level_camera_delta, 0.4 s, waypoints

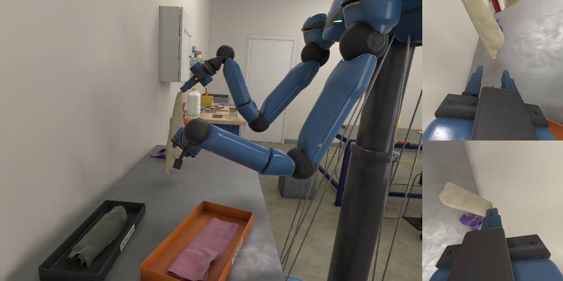R -112 71 1154, -74 67 6, -66 -75 5, 2. L -90 268 922, -26 47 84, 82 57 -7, 44. Base. Camera 469, 1 24 97, 100 -5 0

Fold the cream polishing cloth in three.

R500500500500500500499 B500500500
